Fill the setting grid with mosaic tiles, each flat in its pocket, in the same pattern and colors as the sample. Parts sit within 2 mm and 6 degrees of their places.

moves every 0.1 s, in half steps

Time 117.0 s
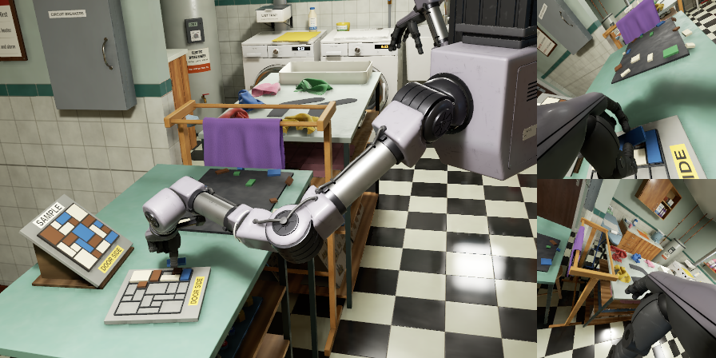C524 R607600733500600500439500579096t515488623i526605624m505606625r484606622l460602603e635616669 L424688558500600500530500405009t515472609i522442610m505455563r488458556l472460551e499637493

hold
hold
L495502474500506502500
L490504444500512506500
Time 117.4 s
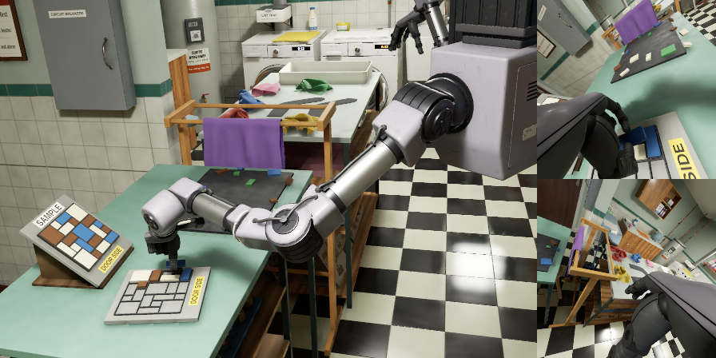C524 R607600733500600500439500579096t515488623i526605624m505606625r484606622l460602603e635616670 L424688555498600500527501404009t516472609i522442610m505455563r488457556l472460551e499636491

L486504417498518508500
L484508409498520510500
L485514421500518508500
L490520444500512506500
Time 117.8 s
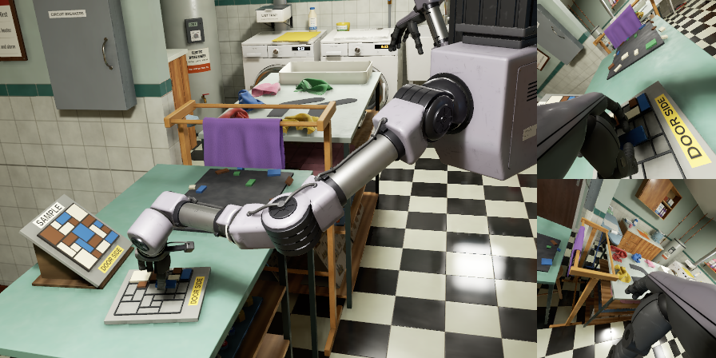C524 R607600733500600500439500579096t515488623i526605624m505606625r484606622l460602603e635616669 L420691537492600501514502401009t516472609i522442610m505455563r488457556l472460551e498626482

L497520472500506502500
L500514490
L500508500
hold
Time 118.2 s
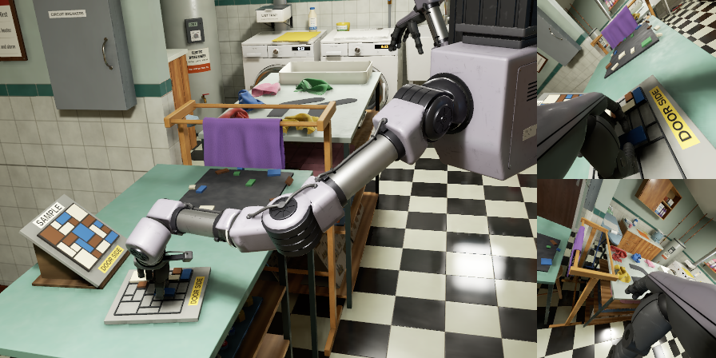C524 R607600733500600500439500579096t515488623i526605624m505606625r484606622l460602603e635616669 L420693535491600501513502401009t516472609i522442610m505455563r488457556l472460551e498626482

hold
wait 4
L498504502500502502500
L496510502
L496512502
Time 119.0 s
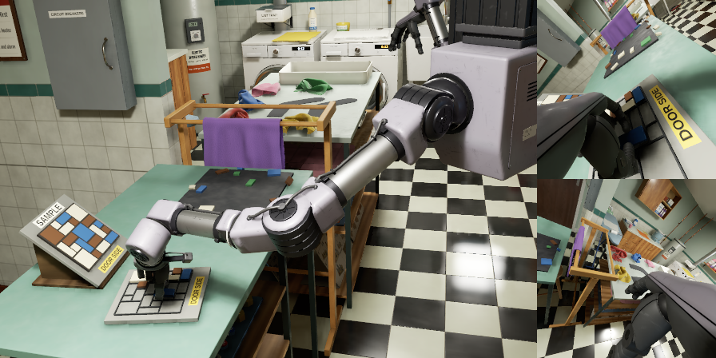C524 R607600733500600500439500579096t515488623i526605624m505606625r484606622l460602603e635616669 L419694535491600501512502401009t516472609i522442610m505455563r488457556l472460551e498628483

L500510500
L504508500
L506506500
hold
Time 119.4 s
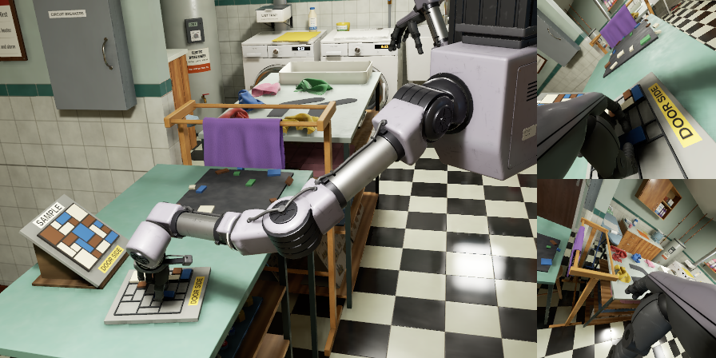C524 R607600733500600500439500579096t515488623i526605624m505606625r484606622l460602603e635616669 L419696536490600501512502401009t515472609i522442610m505455563r488457556l472460551e498629484

hold
hold
L504502500500500502500t502493497i500506497
Lt501498499i500502499
